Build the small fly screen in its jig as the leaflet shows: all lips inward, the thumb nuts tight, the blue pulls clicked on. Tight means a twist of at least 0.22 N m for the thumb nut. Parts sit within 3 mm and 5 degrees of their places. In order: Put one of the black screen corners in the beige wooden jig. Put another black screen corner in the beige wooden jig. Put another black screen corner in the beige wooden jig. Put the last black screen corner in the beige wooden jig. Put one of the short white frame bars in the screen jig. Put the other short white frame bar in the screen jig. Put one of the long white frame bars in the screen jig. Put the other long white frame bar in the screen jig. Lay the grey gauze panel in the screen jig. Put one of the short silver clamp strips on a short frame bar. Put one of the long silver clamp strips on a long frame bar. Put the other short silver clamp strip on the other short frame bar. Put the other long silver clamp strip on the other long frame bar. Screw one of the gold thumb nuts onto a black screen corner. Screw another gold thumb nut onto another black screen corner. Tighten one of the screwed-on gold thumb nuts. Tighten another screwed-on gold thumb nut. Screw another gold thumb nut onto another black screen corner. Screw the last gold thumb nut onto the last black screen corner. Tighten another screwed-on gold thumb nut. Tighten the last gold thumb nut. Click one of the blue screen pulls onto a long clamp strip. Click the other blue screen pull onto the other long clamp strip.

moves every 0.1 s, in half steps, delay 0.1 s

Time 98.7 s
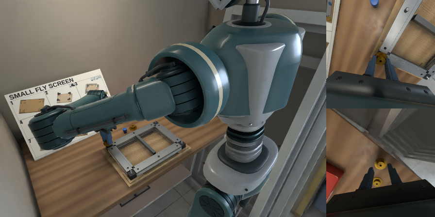C533 R530664513502600500600498497039e590565505 L434653419500600500577500437025e433577348

R500518500 L500512500
hold
hold
hold
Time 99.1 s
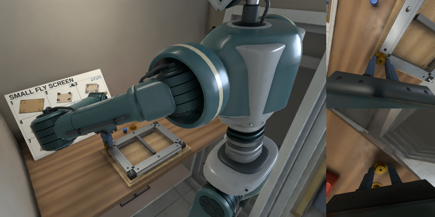C533 R530666513501600500600499497039e589566505 L434654419500600500577501437025e433578348

R500500500500498500475
hold
R500500500500500500500
hold
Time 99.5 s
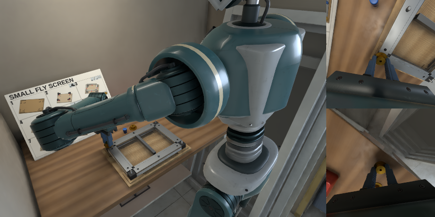C533 R530666513501600500600499497024e589566505 L434654419500600500577501437025e433578348

hold
hold
R500470500
R500440497500498500500
R496418483500488500500
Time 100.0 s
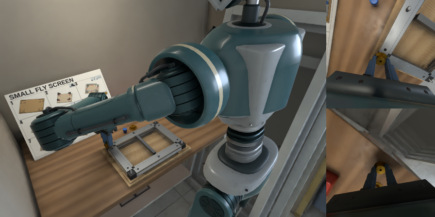C533 R530662513501600501600499497024e592563505 L434654419500600500577501437025e433578348

R493422459500472500500
R485446423500444500500
R483476392500422500500
R480496375499410498500e460496502
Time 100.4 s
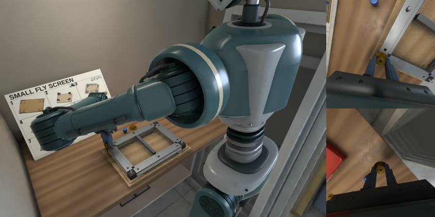C533 R528649502501600501597499526024e593558506 L434654419500600500577501437025e433578348

R479502370499406498500e442494502
R478504369500406500500
R480504367500406500500
R478502369500406500500
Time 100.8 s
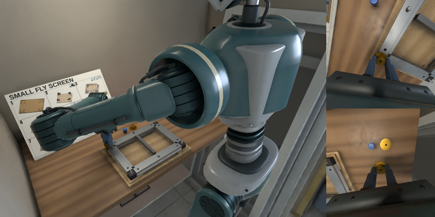C533 R523649471500600502552498585024e579558505 L434654419500600500577501437025e433578348

R479502370499406498500
R479504370499406498500
R478504369498406501500
R479504370498408501500
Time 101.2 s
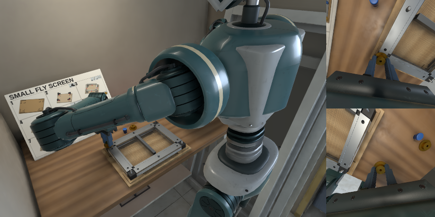C533 R519650448501600502494498600024e556561499 L434654419500600500577501437025e433578348

R480502375500412500500
R483502397500426500500
R487500423498446501500
R494500460497472500500
